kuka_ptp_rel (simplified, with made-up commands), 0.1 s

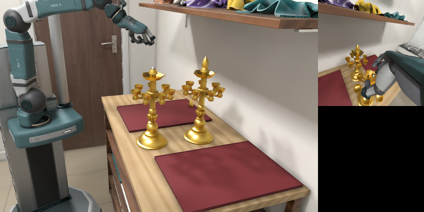R joints -49 -7 89 52 44, 358 401 431, -14 48 -87, 96 27 0, 30, tips 16 16 107, 16 78 108, 6 44 74. Torso joints 472. Base. Camera 1260 -223 619, -73 57 -39, 61 79 3

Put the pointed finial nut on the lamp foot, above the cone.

PTP_REL {A1 -0.06, A2 0.01, A3 -0.01, A4 0.00, A5 0.03}
SET_base({forward -10.2, left -0.2, turn_left 2.47})
